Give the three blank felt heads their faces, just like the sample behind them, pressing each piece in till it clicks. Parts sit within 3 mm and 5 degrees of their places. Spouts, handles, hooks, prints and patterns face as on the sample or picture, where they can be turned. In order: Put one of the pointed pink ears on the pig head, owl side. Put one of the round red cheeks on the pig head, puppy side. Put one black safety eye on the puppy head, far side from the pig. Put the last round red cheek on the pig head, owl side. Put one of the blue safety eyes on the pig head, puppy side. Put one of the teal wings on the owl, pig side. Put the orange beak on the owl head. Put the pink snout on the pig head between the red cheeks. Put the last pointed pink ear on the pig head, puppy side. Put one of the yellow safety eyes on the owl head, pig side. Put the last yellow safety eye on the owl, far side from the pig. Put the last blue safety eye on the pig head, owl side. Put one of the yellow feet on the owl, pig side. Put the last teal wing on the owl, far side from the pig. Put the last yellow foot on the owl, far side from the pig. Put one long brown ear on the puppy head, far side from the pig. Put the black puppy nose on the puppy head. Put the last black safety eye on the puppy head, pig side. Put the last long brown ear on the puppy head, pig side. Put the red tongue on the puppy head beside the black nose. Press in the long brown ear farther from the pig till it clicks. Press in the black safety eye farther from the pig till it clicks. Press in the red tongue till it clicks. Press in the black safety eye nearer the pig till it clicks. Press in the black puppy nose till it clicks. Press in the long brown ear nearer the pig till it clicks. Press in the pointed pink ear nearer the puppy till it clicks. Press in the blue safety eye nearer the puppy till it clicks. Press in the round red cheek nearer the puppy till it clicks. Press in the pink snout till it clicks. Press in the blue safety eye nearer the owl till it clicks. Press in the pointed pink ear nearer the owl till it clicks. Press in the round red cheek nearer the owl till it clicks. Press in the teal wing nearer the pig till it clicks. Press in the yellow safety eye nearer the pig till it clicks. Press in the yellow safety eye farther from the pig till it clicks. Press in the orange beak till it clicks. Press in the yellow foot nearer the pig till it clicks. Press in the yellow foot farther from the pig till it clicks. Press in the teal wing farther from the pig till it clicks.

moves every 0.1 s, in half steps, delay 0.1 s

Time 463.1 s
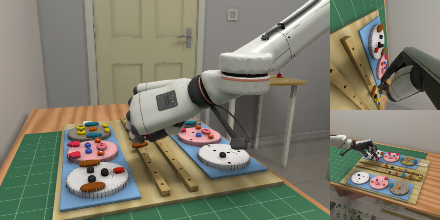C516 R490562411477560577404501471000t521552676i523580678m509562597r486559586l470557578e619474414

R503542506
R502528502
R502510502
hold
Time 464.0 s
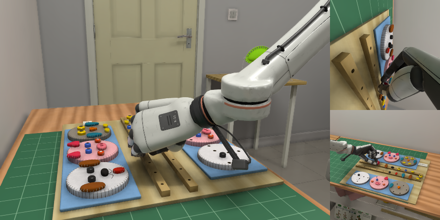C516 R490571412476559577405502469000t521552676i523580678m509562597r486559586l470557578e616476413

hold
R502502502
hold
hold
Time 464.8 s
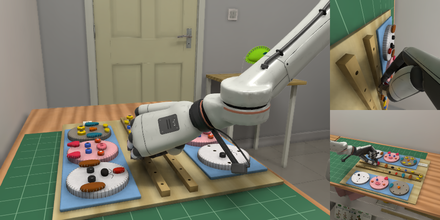C516 R490573411476559577405502469000t521552676i523580678m509562597r486559586l470557578e616476413

Rt500497500i500503500
Rt500497500i499503500
Rt500494500i499508500m500500501r500500501l500500501
Rt500489500i498515500m500500503r500500503l500500502
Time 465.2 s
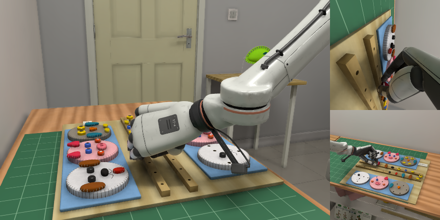C516 R490573412476559577405502469004t520548676i522583678m509562597r486559586l469557578e616476413

Rt501488500i499517500m500499505r500498504
Ri499510500m500499505r500498504l500500502
Ri500503500m499500503r500499504l500500502
Ri500499500m499501503r500500503l500500502
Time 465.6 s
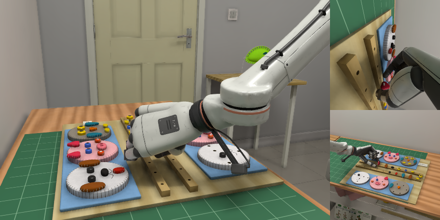C516 R490573412476559577405502469022t521537676i521599678m509561603r486557591l469557581e616476413

Rl501500502
Rr500500502
Rr500500501l501499501
Rm500500501l500499501
Rl500499501
hold
R500496502494500499500l501500501
R501494504487500498500
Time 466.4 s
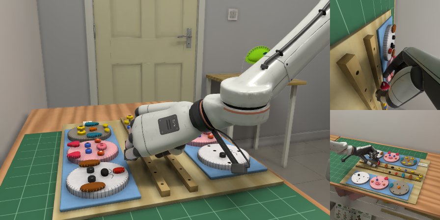C516 R490573411476560577405502469023t521536676i522598678m509562605r486557594l469556584e616476413

R499492508479500494500
R500494510472500491500
R498490511466500490500
R498490511466500490500
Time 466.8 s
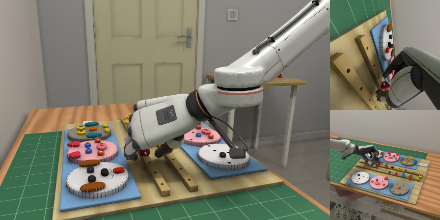C516 R490573412480573565405502469023t521536676i522598678m509562605r486557594l470556584e618473418

R496490513464500490500
R498492513463500488500
R498492511466500490500
R496492511466500492500
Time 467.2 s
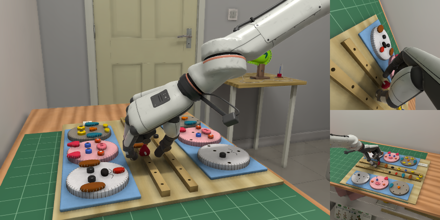C516 R490572413487589544405502469023t521536676i522598678m509562605r486557594l470556584e620471425

R498494513466500490500
R498494514468500489500
R496496513466500490500
R498498513465500488500
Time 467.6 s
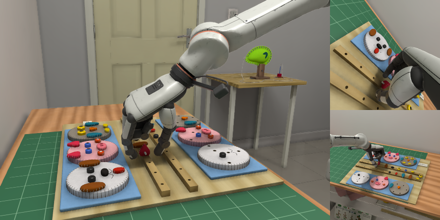C516 R490572414494598521405501469023t521536676i522598678m509562605r486557594l470556584e618471430

R498498514463500488500
R498498513464500490500
R498500513463500488500
R498500513463500488500
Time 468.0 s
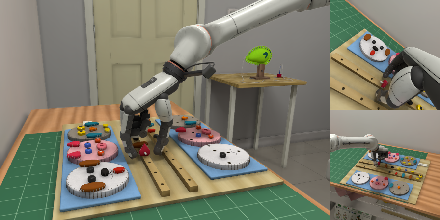C516 R489572416502600495405501468023t521536676i522598678m509562605r486557594l470556585e614474436

R498500513461500488500
R498502513463500488500
R498504513463500488500
R500504510463500488500
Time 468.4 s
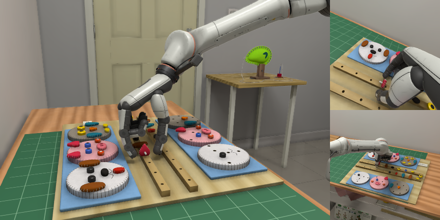C516 R489572417511594469405501468023t521536676i522598678m509562605r486557594l470556585e607479442

R500504512465500488500
R498504511465500488500
R500504510468502489500
R501504508472502493500
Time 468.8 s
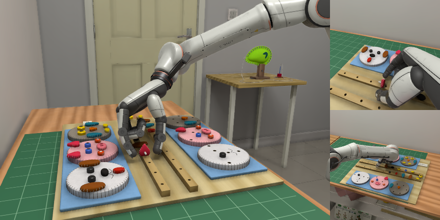C516 R488572417518584448405500468023t521536676i522598678m509562605r486557594l470556585e602485447

R501500506479500494500
R501502504487500496500
R500500500493500497500
hold
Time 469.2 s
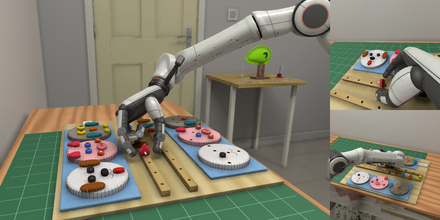C516 R488572418521573435405500468023t521536676i522598678m509562605r486557594l470556585e597490451

hold
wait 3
R504498499
R504498497
hold
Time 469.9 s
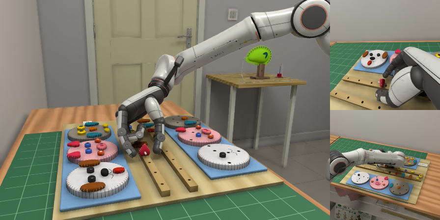C516 R488572418522573435405500468023t521536676i522598678m509562605r486557594l470556585e597490451

hold
hold
R502498502500504500500
R501500504500508500500
R501498504500508502500
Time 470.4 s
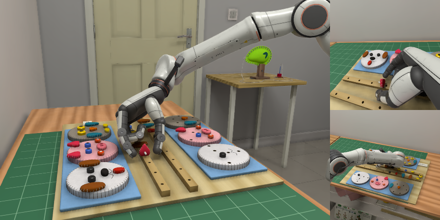C516 R488573418521572434405500470023t521536676i522598678m509562605r486557594l470556585e598489451

R500496502500506502500
R502498502
hold
hold
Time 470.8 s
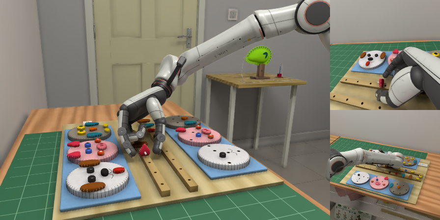C516 R488573419518573434404500474023t521536676i522598678m509562605r486557594l470556585e599488451

Rt500502500i500498500
Rt500504500i500496500
Ri500496500
Rt500503500i500495500
Rt500503500i500495500
hold
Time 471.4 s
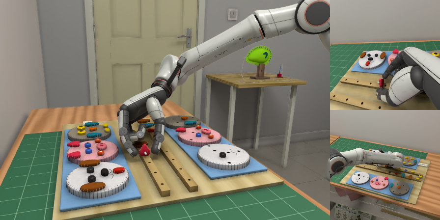C516 R488573418518573434404500474017t521540676i522594678m509562605r486557594l470556585e599488451

Rt500503500i500495500
Rt500503500i500495500
Rt500503500i500495500
Rt500499500i500498499
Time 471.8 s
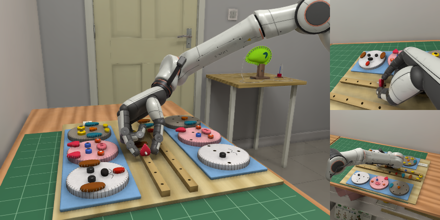C516 R488573418518573434404500474011t522543676i522589679m509562605r486557594l470556585e599488451

Rt500502499i500496498m500500498r500501498l500500498
Ri500497499m500500496r500500496l500500496
Rt500505499i500497500m500500495r500500496
R502494500m500500495r500500496l501501496
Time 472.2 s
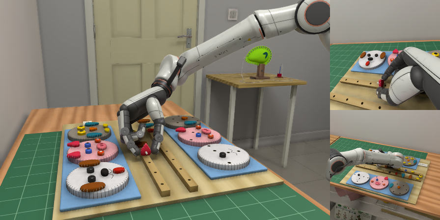C516 R488573418518573434404500474011t522542676i522587678m509562603r486557591l470556582e599488451

R502490500m500500496r500501497l500501497
R502486500m500500497r500501497
R502484500
R502478500
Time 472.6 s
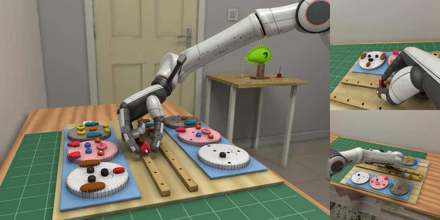C516 R488570418518573434404500474010t521543676i522587678m509562598r486558587l469557578e600487451

R502472500
R502472500
R500480500
R500490500
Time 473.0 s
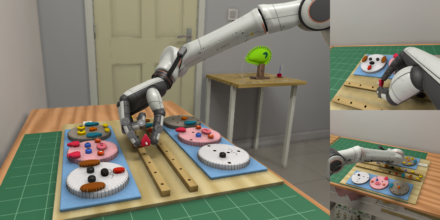C516 R488566419518573434404500474010t521543676i522587678m509562598r486558587l469557578e601486451

hold
hold
R507488503
R513478506502502500500
R516478507511510502500
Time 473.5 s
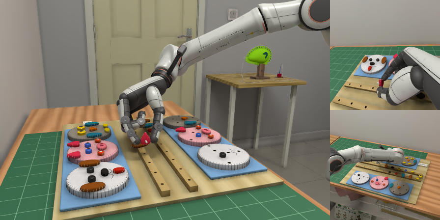C516 R489564419518573434403500474010t521543676i522587678m509562598r486558587l469557578e603484450

R515486504519518505500
R517488503523522504500
R519490503525524504500
R521492504527526503500
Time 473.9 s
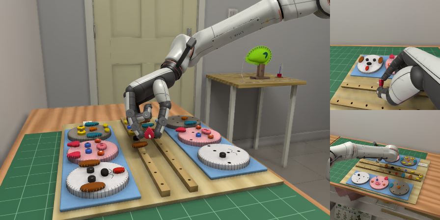C516 R491562421507582443401500488010t521543676i522587678m509562598r486558587l469557578e615474445

R523494504529526501500
R523494506528526499500
R523494506528524499500
R521494504526522498500
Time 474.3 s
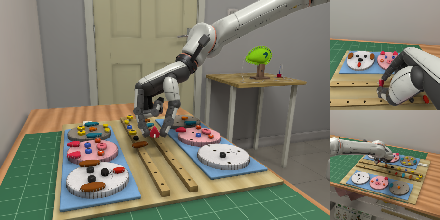C516 R496561423497591459400500508010t521544676i522587678m509562598r486558587l469557578e628466439

R519494505524522496500
R517496503524520496500
R515496504523520494500
R513498504521520494500
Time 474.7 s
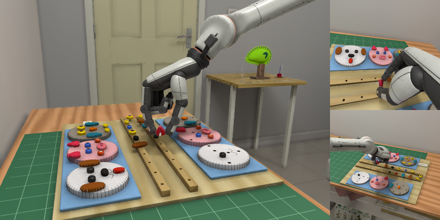C516 R499561425494597476403500524010t521544676i522587678m509562598r486558587l469557578e634464436

R515498505523520494500
R517498505525522492500
R516496507525524490500
R514496508526526487500
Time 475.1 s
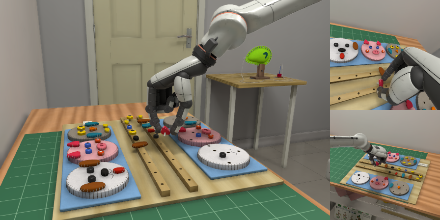C516 R503561427496600493408499539010t521544676i522587678m509562598r486558587l469557578e634464432

R516498507526526485500
R516500507526526485500
R514500510524526486500
R514502508524526484500
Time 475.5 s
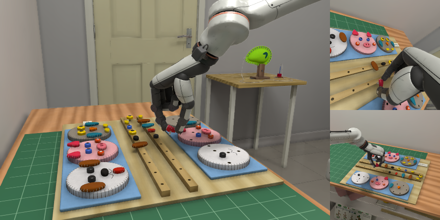C516 R506560430506599510417499556010t521544676i522587678m509562598r486558587l469557578e628466428

R514502510523526480500
R514502510521526480500
R514502510519526480500
R514502512519526479500
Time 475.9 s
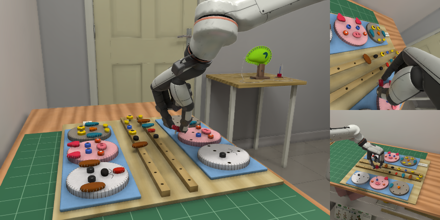C516 R510560432520596522428499570010t521544676i522587678m509562598r486558587l469557578e620471424

R512504512518526477500
R512504512518526477500
R515504514516526475500
R515506514516526475500
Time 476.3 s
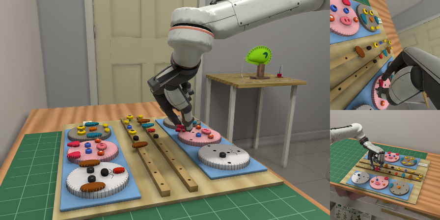C516 R513560435538588528443499582010t521544676i522587678m509562598r486558587l469557578e608480420

R513506516514526473500
R513506514512526474500
R513510514510524476500
R510518510507518481500
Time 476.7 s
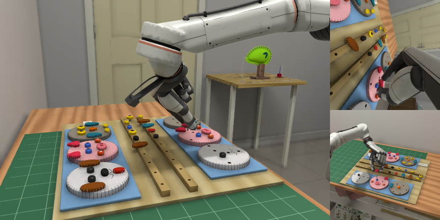C516 R517560438560575526462498592010t521544676i522587678m509562598r486558587l469557578e593497417

R507522507504512487500t501503500i500497499m500500499r499501499
R507522503
R504516501
hold
